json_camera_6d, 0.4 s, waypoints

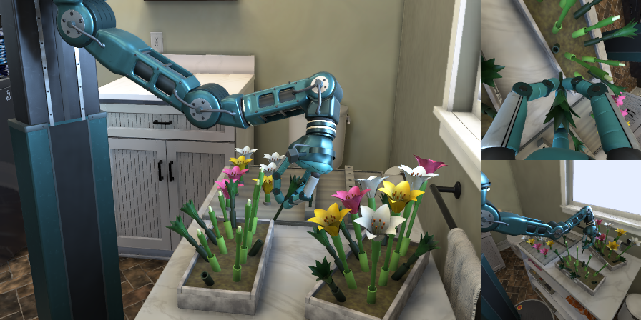R 98 84 1106, -43 83 36, -33 -52 79, 5, tips 0 -11 152, 9 5 152, -10 6 152. Base. Camera 585, 0 -95 -32
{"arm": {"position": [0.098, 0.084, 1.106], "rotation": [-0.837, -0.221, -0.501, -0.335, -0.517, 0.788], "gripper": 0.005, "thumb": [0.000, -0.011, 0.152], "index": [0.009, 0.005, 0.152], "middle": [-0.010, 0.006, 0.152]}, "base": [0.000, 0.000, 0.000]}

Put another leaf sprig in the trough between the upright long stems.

{"arm": {"position": [0.084, 0.106, 1.076], "rotation": [-0.817, -0.270, -0.510, -0.310, -0.540, 0.783], "gripper": 0.000, "thumb": [0.000, 0.000, 0.146], "index": [-0.005, -0.004, 0.143], "middle": [0.004, -0.004, 0.143]}, "base": [0.000, 0.000, 0.000]}
